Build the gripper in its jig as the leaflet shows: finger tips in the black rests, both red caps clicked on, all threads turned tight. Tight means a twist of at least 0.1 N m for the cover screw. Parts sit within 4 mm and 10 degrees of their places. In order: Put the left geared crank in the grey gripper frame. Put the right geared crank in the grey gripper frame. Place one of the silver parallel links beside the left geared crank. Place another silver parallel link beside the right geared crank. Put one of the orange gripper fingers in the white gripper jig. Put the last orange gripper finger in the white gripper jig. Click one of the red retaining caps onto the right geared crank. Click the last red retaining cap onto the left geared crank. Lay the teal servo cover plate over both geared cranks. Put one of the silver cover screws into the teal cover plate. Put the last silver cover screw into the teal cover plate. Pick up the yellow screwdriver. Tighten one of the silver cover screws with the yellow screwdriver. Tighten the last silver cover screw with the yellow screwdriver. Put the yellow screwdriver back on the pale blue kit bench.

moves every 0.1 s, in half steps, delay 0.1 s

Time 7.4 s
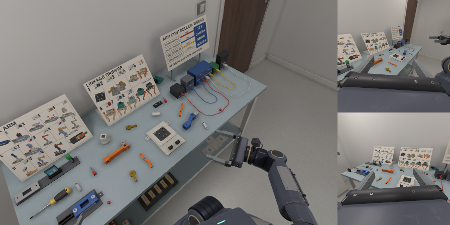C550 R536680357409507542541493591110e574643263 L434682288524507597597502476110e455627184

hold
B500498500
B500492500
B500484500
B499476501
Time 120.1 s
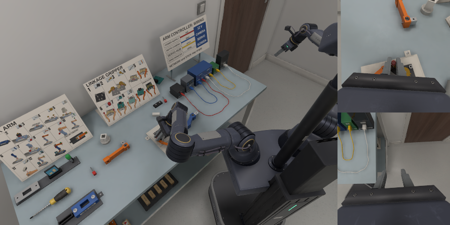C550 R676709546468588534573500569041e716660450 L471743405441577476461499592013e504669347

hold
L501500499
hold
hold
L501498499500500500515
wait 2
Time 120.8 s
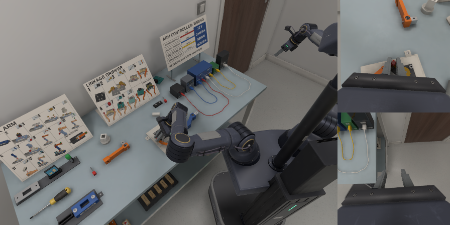C550 R676709546468588534573500569041e716660450 L471744405441577476461499592013e504669347

hold
hold
hold
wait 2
L500490497
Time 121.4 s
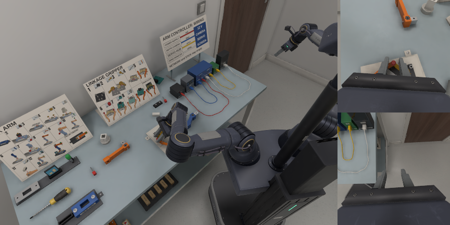C550 R676709546468588534573500569041e716660450 L471744405441577476461499592028e504669347

L501478501500502500500
L504464518499508501500
L506456541500516503512
L507462568498526504500e492490532
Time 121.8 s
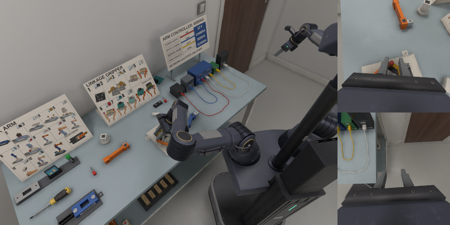C550 R676709546468588534573500569041e716660450 L471739408439576477465499594028e505667347

L510470589500534506500e483500546
L512480599498536507500e477506555
L511484602498538507500e477508557
L510488604500538506500e479512556
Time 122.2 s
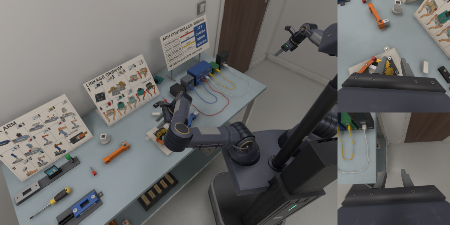C550 R676709546468588534573500569041e716660450 L473733427433573492488500599040e502666356

L513488604501540507500e482512553
L514488605501540507500e483516555
L514488605501540507500e484518553
L514488602503538506500e486518549
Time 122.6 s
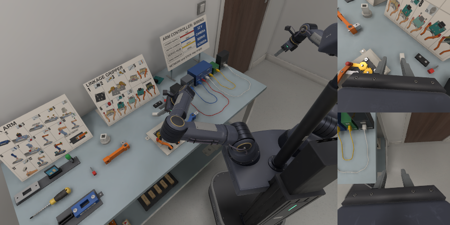C550 R676709546468588534573500569041e716660450 L475731449430570511516500599040e498668368

L516488607503540506500e487518548
L514488602503538506500e489520546
L516488604504540507500e492522546
L517488605504540507500e492522544
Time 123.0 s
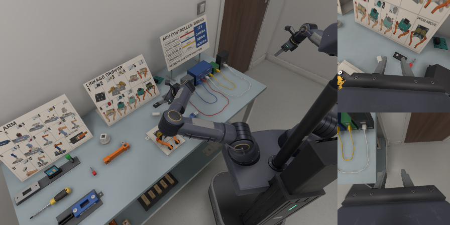C550 R676709546468588534573500569041e716660450 L478729471433567531542500591040e496672378

L518488604506540506500e493526545
L517488602506538506500e495526544
L516488598506538506500e496526542
L517488591504536504500e497526541
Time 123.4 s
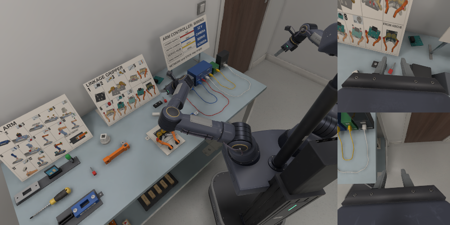C550 R676709546468588534573500569041e716660450 L482727494442563551566500575040e494677388

L515488580506530503500
L511492564504522502500
L509494550503514500500
L505496526501508501500
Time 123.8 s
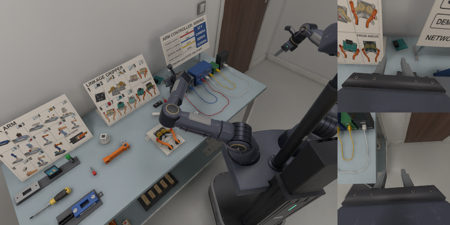C550 R676709546468588534573500569041e716660450 L485725510452561563579500561040e494681396

hold
L500496497
hold
hold
hold
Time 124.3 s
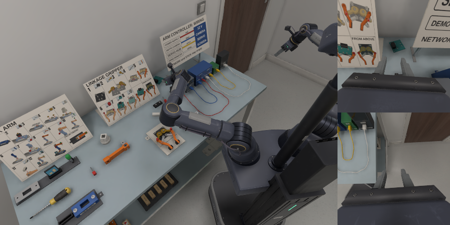C550 R676709546468588534573500569041e716660450 L485725512453560564581500559040e494682398

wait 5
L493508510503498500500
L484520524
L474534536504496502500
L468540544506494503500
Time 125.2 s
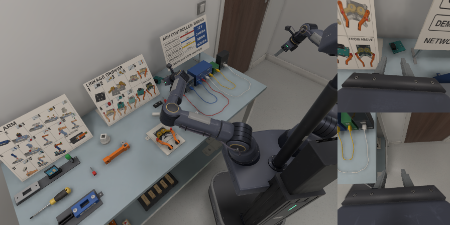C550 R676709546468588534573500569041e716660450 L483728515452559565580500560040e494684400

L465548550506492503500
L462550553504490504500
L462550553504488504500e518556563
L465544550504488504500e521554554
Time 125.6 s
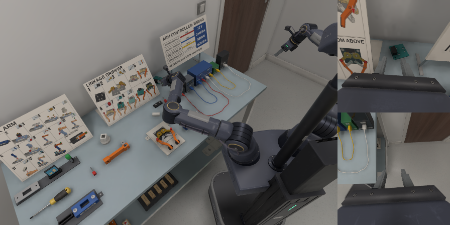C550 R676709546468588534573500569041e716660450 L475738526446556563576500565040e496693411

L468538544504488504500
L471528536503488503500
L475522529501490501500
L477518525501490501500
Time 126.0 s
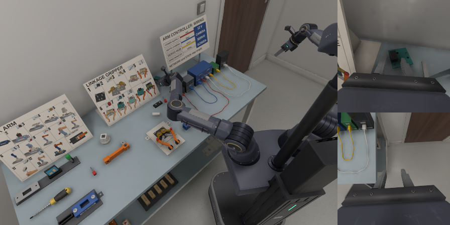C550 R676709546468588534573500569041e716660450 L468746536440554559570500571040e501702422

L478516521500492500500
L483512517500494500500
L484506509500494500500
L491504505
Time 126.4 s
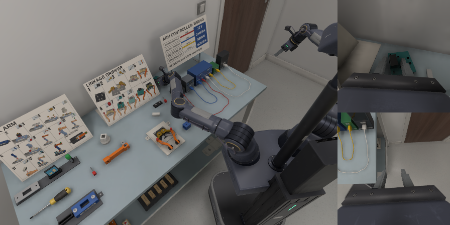C550 R676709546468588534573500569041e716660450 L463750540437554556566500575040e506706429

L494502503500498500500
L497500503500498500500
hold
hold
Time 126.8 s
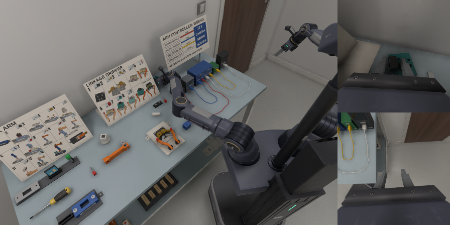C550 R676709546468588534573500569041e716660450 L462750541436554555565500576040e508707432

hold
L500496497500500500460
hold
hold
hold
